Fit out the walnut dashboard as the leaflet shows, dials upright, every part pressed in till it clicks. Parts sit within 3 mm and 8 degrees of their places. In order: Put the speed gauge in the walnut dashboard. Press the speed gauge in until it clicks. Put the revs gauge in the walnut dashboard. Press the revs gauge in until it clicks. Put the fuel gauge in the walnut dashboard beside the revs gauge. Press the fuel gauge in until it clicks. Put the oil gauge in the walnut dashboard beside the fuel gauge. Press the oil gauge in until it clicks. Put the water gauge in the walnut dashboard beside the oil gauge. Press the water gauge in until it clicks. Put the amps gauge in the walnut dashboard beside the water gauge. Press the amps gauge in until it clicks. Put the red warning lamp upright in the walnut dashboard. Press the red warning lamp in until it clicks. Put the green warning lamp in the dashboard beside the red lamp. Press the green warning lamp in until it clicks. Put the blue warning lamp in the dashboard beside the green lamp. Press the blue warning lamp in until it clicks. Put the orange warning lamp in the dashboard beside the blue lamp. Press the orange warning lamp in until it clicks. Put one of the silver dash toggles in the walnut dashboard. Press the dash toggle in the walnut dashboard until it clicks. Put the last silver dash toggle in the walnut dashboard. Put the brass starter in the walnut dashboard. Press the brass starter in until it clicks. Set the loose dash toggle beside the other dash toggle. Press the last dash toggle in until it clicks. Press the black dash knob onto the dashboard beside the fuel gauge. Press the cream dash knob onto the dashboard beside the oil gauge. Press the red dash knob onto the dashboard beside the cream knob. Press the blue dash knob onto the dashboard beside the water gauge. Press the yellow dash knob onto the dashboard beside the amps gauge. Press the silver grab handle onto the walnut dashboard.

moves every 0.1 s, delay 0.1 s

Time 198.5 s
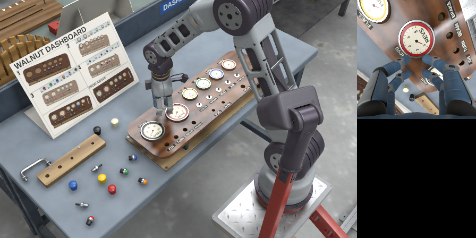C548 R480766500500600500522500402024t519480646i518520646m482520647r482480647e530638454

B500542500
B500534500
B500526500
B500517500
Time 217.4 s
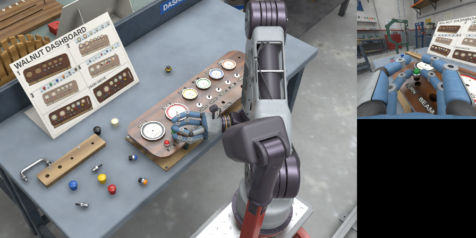C548 R497766480400500490490500600020t519482647i518518647m482516649r482484649e560672497

R505506502503500501500
R504506502
R501505500
R500505500
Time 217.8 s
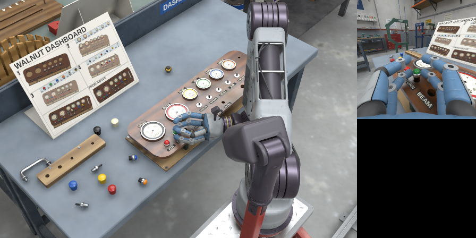C548 R499768480400500490490497600020t519482647i518518647m482516649r482484649e561675498

R500505500
R500505500
R500504500
R500503500
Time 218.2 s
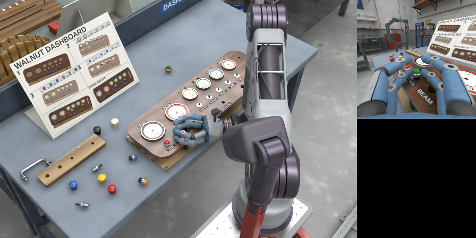C548 R499770481400500490490497600020t519482647i518518647m482516649r482484649e561677500

hold
hold
hold
R500499500m500492498r500508498
R500498500m500499500r500501500
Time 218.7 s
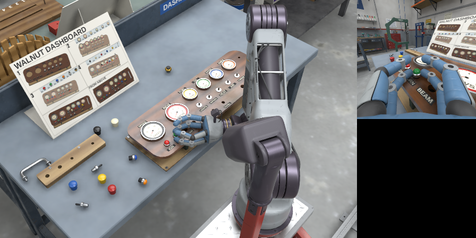C548 R499770480400500490490497600020t519482647i518518647m482516649r482484649e561677500

R500498500t500499500i500501500m500501500r500499500
R500498500
Rt500498500i500502500m500501499r500499499
Rt500498500i500502500
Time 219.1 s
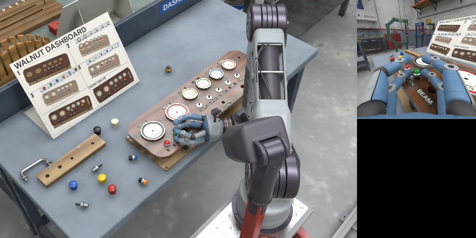C548 R499770480400500490490497600022t519481647i518519647m482518649r482482649e561677499

Rt500496500i500504500m500504499r500496499
Rt500498500i500503500m500503500
Rt500501500i500499500m500498499r500502499
R500496500t500505500i500494500m500490498r500510498
